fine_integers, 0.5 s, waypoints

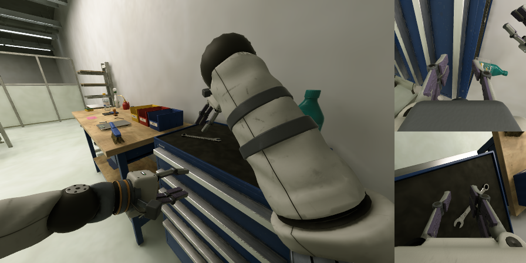R 438 -476 249, 47 23 -85, 85 -37 37, 41. L 339 -264 140, -5 -94 -35, 8 -35 93, 52. Camera 90 -68 412, 64 -69 -34, -73 -68 0
43757,-47605,24871,23897,17122,8177,4063,33891,-26368,13952,19269,491,-1035,5189

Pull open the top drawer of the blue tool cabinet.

47351,-51575,21604,27180,9426,9329,3667,33940,-29153,12065,19192,37,-30,5194
